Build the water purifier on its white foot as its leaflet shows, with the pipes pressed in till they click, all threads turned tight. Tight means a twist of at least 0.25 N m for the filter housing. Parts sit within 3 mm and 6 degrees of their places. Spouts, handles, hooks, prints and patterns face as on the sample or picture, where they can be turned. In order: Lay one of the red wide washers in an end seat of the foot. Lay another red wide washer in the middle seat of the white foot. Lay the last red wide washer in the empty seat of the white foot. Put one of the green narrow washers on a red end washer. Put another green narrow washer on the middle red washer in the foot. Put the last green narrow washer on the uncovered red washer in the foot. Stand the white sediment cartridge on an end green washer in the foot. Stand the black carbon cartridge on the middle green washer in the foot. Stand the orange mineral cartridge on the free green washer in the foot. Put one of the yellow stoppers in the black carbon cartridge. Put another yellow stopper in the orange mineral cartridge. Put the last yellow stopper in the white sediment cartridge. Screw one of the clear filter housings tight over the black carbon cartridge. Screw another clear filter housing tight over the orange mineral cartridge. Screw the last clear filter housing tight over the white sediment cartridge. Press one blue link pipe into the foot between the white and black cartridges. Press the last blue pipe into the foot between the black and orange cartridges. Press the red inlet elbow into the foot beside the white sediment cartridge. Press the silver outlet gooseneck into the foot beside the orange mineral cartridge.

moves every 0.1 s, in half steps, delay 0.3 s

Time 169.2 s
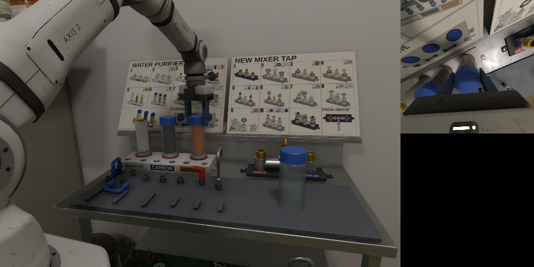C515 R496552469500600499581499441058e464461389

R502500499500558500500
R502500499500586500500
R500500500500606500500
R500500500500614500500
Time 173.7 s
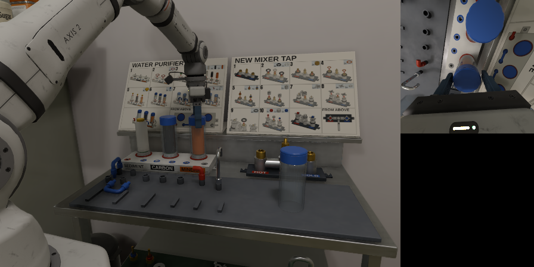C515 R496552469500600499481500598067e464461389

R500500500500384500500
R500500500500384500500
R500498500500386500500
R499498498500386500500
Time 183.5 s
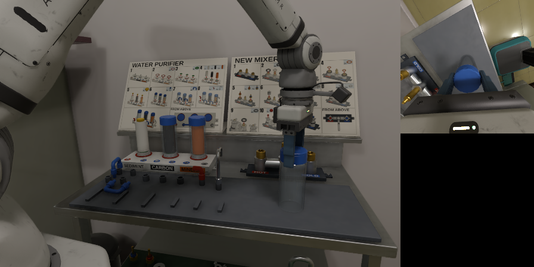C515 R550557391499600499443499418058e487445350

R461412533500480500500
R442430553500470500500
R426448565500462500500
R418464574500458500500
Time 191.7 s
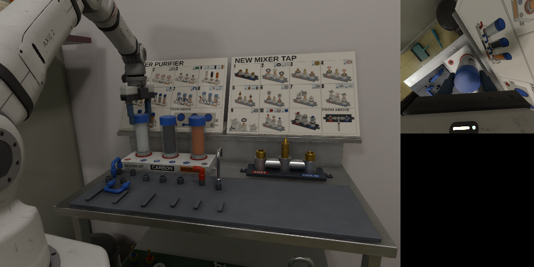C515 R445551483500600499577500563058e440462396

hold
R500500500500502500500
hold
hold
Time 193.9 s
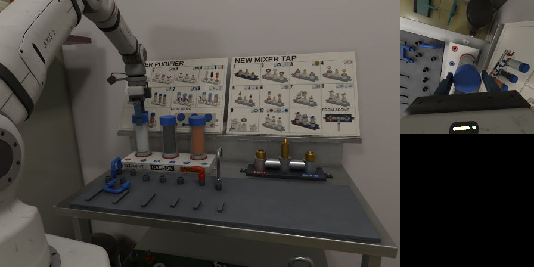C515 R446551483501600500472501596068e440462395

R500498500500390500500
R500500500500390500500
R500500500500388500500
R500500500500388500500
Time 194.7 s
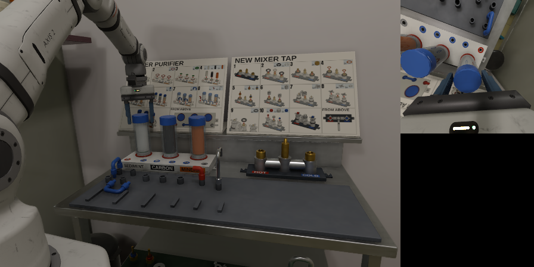C515 R446551483500600500403500474068e440462395

R499498498500390500500
R500498500500390500500
R500500500502388499500
R500500500500388500500
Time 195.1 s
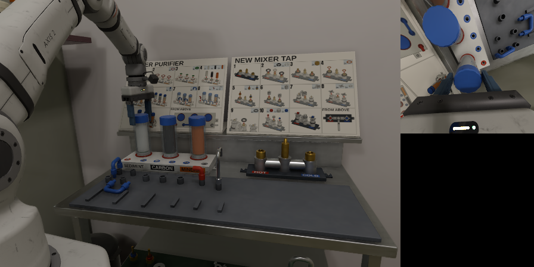C515 R446551483500600499462499407068e440462396

R499498498500390500500
R500500500500390500500
R500500500500392500500
R500500500500410500500
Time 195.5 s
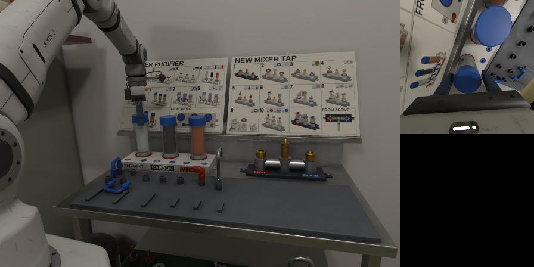C515 R446551483500600499533499406068e440462396

R499500498500434500480
R499500498500464500500
hold
hold
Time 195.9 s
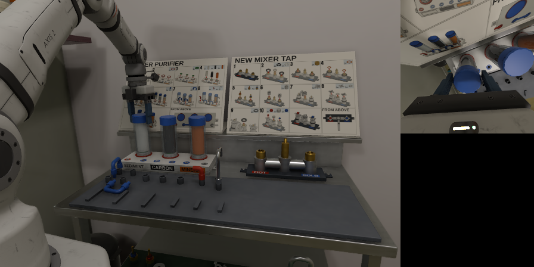C515 R446551483500600499589499454068e440462396

R502500499500500500500
hold
R502500499500504500500
R502500499500528500500
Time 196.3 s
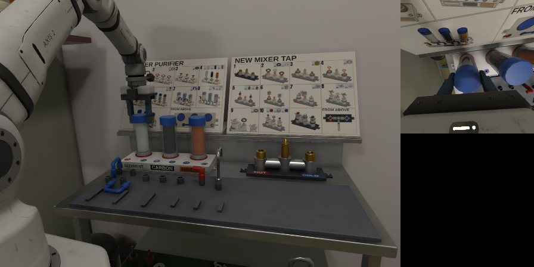C515 R446551483501600499595499469057e440462396

R500500500500558500500
R500500500500586500500
R502500499500606500500
R502500499500614500500
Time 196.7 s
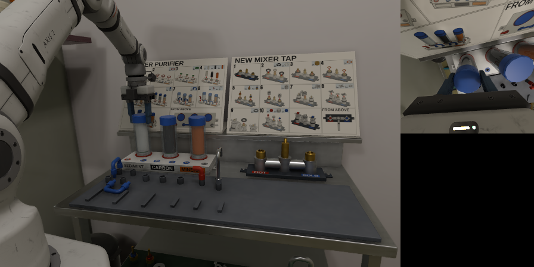C515 R446551483500600499590499456057e440462396

R502500499500616500500
R502500499500616500500
R502500499500616500500
R502500499500616500500
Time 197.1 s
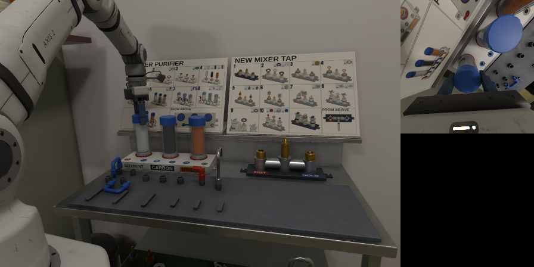C515 R446551483500600499523499403057e440462396

R502500499500616500500
R502500499500616500500
R502500499500616500500
R502500499500616500500
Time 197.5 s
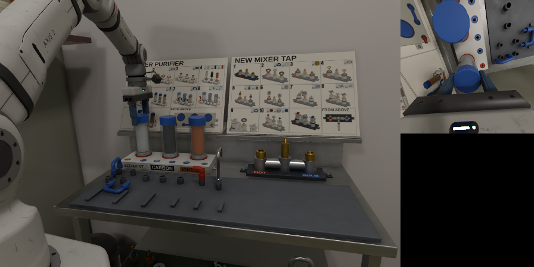C515 R446551483500600499451499413057e440462395

R502500499500616500500
R502500499500616500500
R502500499500616500500
R502500499500616500500
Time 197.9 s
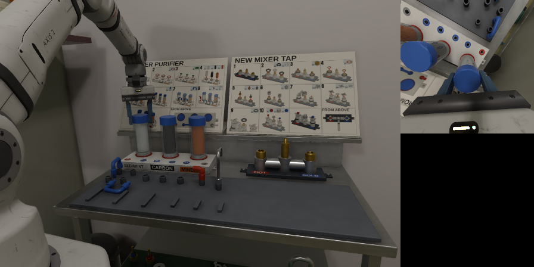C515 R446551483500600500402500481057e440462395

R502500499498616501500
R502500499498616501500
R502500499500616500500
R502500499500616500500
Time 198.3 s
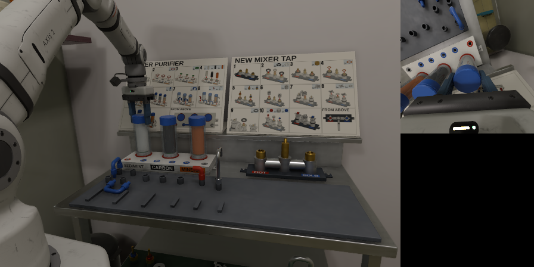C515 R446551483500600500421500562057e440462395

R502500499500616500500
R502500499500616500500
R502500499500612500500
R502500499501596502500
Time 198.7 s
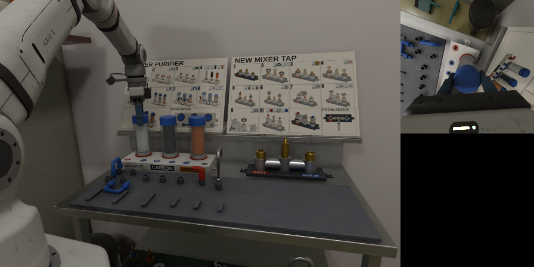C515 R446552483501600500495500600057e440462395

R502500499501576502500
R500500500501544502500
hold
hold
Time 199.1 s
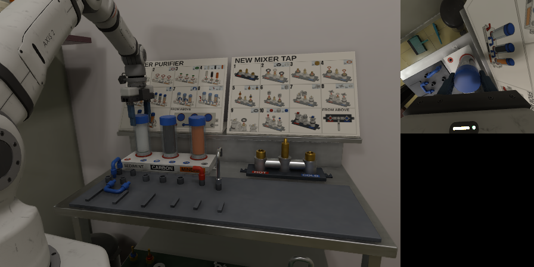C515 R446552483501600499565500576057e440462396

hold
R500500500501500502510
hold
hold
R500498500
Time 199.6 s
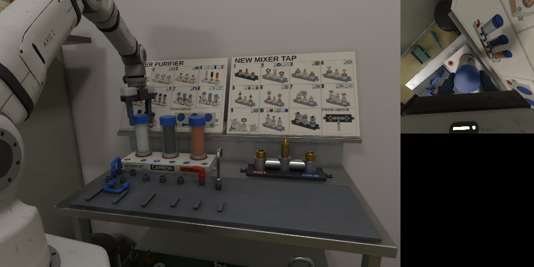C515 R446552483501600499574500567057e440462396

R500498500500484500500
R500498500500456500500
R500500500500428500500
R500500500500404500500
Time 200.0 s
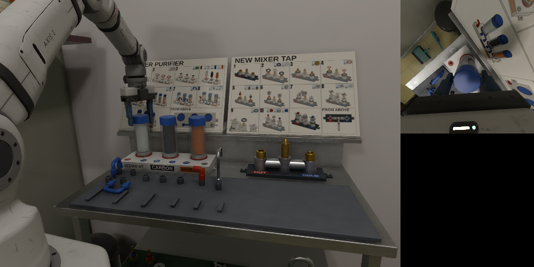C515 R446552483500600499574500568067e440462396

R500500500500390500500
R500500500500384500500
R499500498500384500500
R499500498500384500500
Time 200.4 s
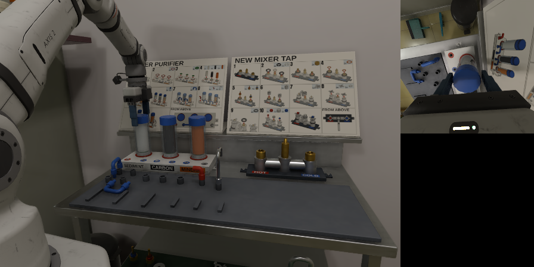C515 R446552483500600499524500597067e440462396

R500498500500384500500
R500498500500384500500
R500500500500384500500
R500500500500384500500
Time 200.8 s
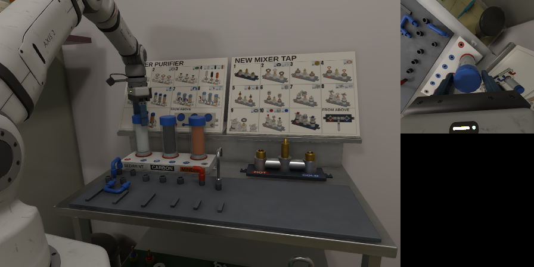C515 R446552483500600499434501575067e440462396

R500500500500384500500
R500498500500384500500
R500498500500384500500
R500500500500384500500
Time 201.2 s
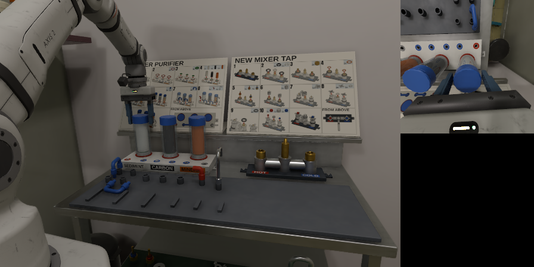C515 R446552483500600499400500509067e440462396

R499500498500386500500
R499500498500386500500
R500500500500384500500
R500500500500384500500
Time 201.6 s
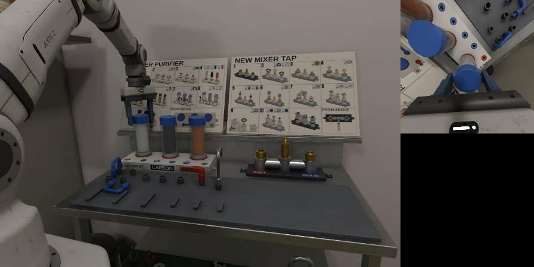C515 R446552483500600499428500431067e440462396

R500500500500384500500
R499498498500384500500
R500498500500384500500
R500500500500384500500
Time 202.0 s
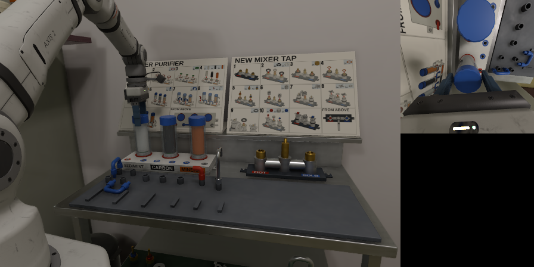C515 R446552483500600499505499400067e440462396

R500500500501394502500
R499500498501414502500
R502500499502442499480
R500500500502474499500
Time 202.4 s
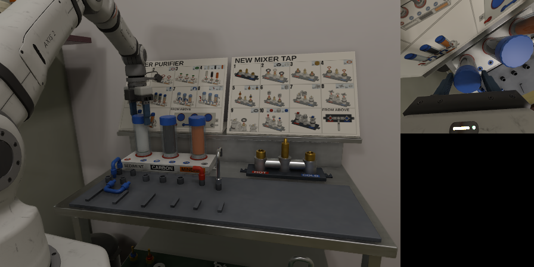C515 R446552483501600499579499438067e440462396

R500498500500494500500
hold
hold
hold
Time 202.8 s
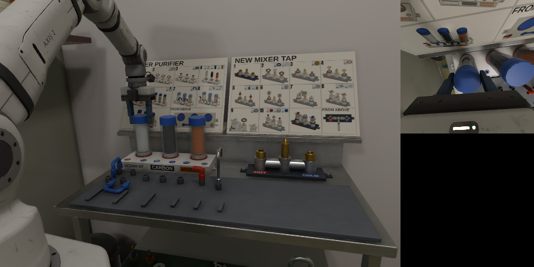C515 R446552483500600500595500469058e440462396

R502498499500516500500
R502498499500542500500
R502498499500572500500
R500498500500598500500
R500498500500612500500
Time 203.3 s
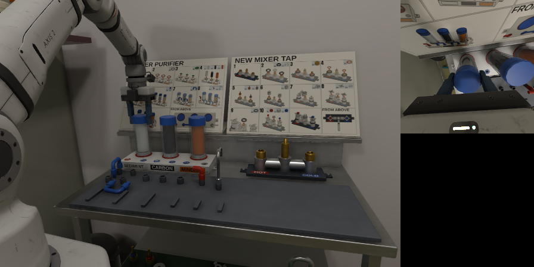C515 R446552483500600500592500461058e440462396

R500498500500616500500
R500498500500616500500
R500498500500616500500
R500498500500616500500
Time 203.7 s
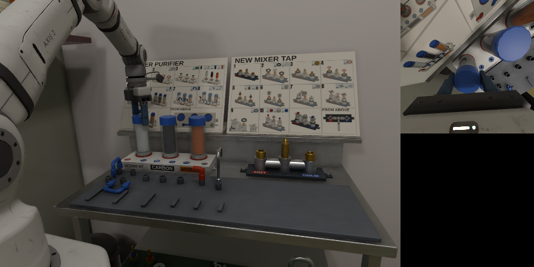C515 R446552483500600500553500415058e440462396

R500498500500616500500
R500498500500616500500
R500498500500616500500
R500498500500616500500
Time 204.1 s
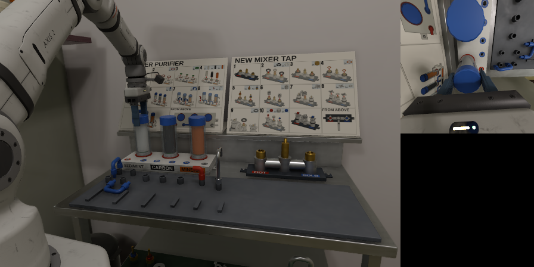C515 R446552483501600500470500405058e440462396

R501498502500616500500
R501498502500616500500
R501498502500616500500
R501498502500616500500
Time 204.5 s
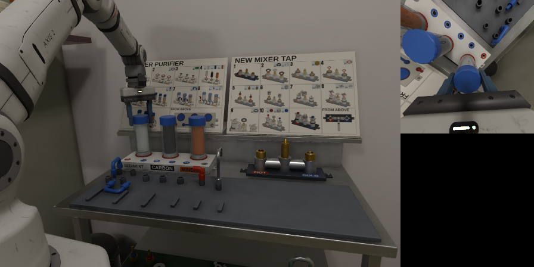C515 R446552482501600499408500460058e440462396

R502498501500616500500
R502498501500616500500
R502498501500616500500
R502498501500616500500
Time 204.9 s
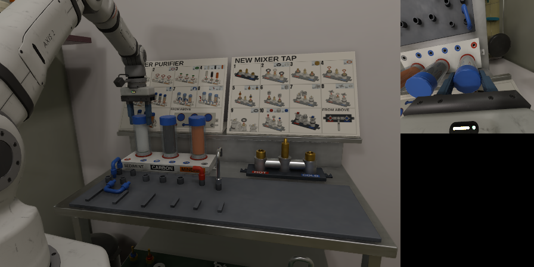C515 R446552482501600499410501544058e440462396

R502498501500616500500
R502498501500616500500
R502498499500616500500
R502498499500606500500
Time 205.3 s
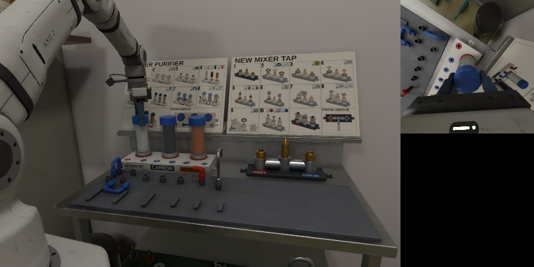C515 R445552483500600499474501597058e440462396

R502498499500586500500
R502498499500558500500
R502498499500528500500
hold
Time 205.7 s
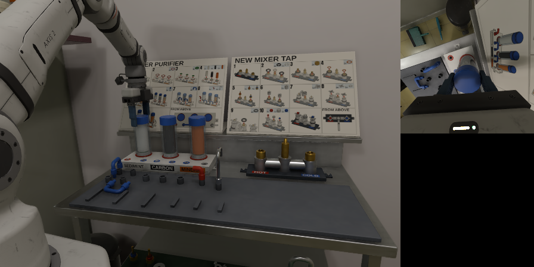C515 R445552483500600499554500584058e440462396

hold
R502498499500498500510
hold
hold
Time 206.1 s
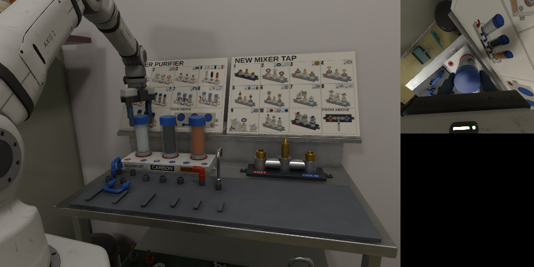C515 R445552483500600499575500567058e440462396

hold
R500500500500496500500
R500500500500472500500
R499500498500442500500
R499500498500414500500
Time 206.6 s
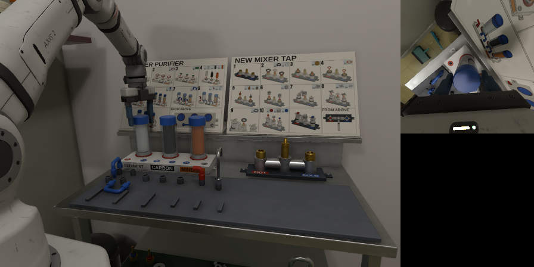C515 R446552483500600499574500567068e440462396

R500500500500394500500
R500500500500386500500
R500500500500384500500
R499498498500384500500
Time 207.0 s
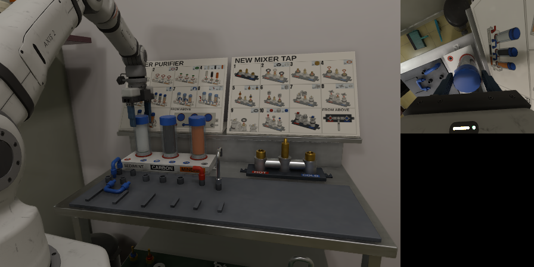C515 R446552483500600499543500590068e440462396

R500498500500384500500
R500500500500384500500
R500500500500384500500
R499500498500384500500
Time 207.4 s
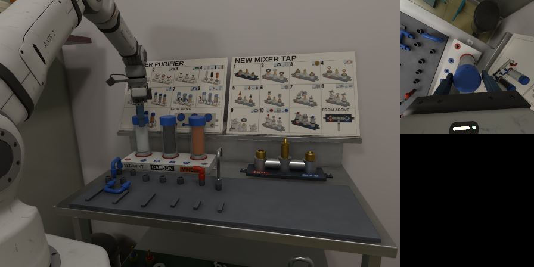C515 R446552483500600499461501592068e440462396

R500498500500386500500
R500500500500386500500
R500500500500384500500
R499500498500384500500
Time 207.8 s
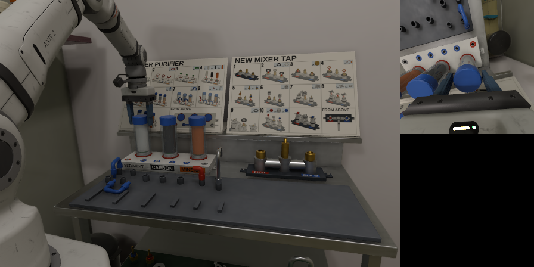C515 R446552483500600499402501520068e440462396

R500498500500384500500
R500498500500384500500
R500500500500384500500
R499500498500384500500
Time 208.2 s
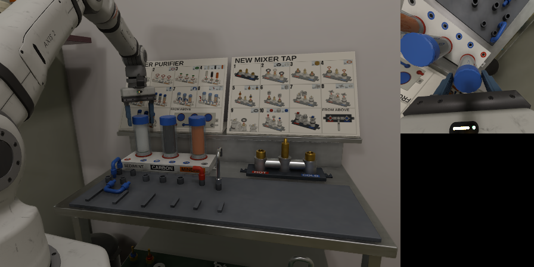C515 R446552483500600499415500448068e440462396

R500500500500384500500
R500500500500384500500
R500500500500384500500
R500500500500384500500
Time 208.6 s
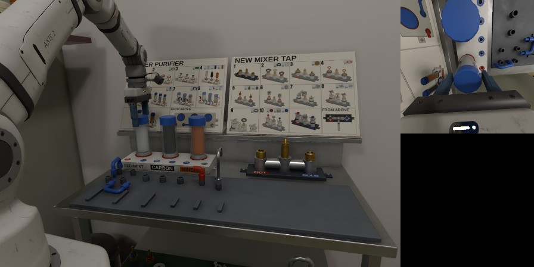C515 R446552483500600499484499401068e440462396

R500498500500388500500
R499500498501404502500
R499500498501426502479
R500498500500458500500
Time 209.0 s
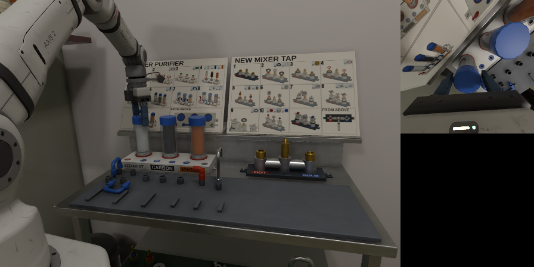C515 R446552483501600499564499423068e440463396

hold
R500500500
hold
hold
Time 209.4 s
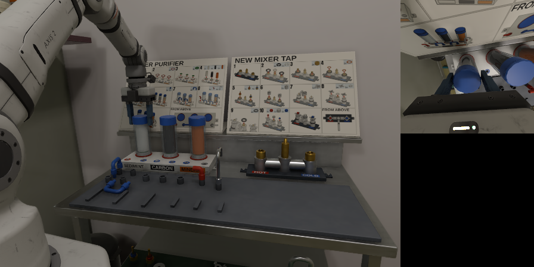C515 R446552483500600499595499468060e440462396

R502500499502504499500
R502500499502528499500
R502500499500556500500
R500500500500584500500
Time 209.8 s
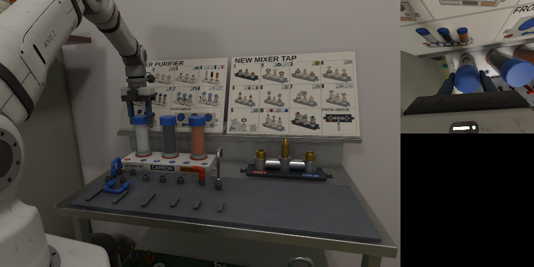C515 R446552483500600499595499469057e440463396

R500500500500604500500
R500500500500614500500
R500500500500614500500
R500500500500614500500
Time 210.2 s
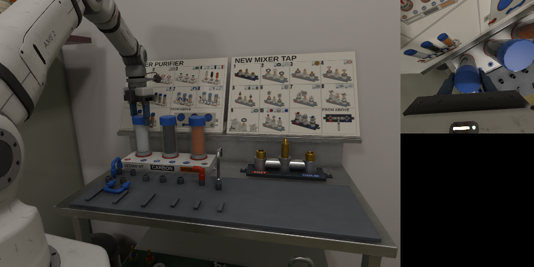C515 R446552483500600499570499429057e440463396

R500500500500614500500
R500500500500614500500
R500500500500614500500
R500500500500614500500
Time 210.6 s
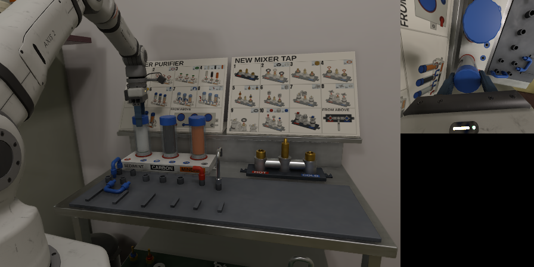C515 R446552483500600499493499400057e440462396

R501500502500612500500
R501500502500596500500
R501500502500574500500
R501500502500542500500
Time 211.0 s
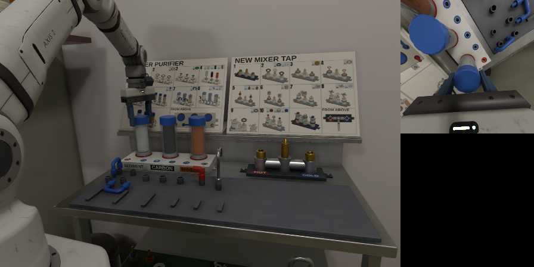C515 R446552482500600500421500439057e440462396

hold
hold
hold
R501500502500506500513
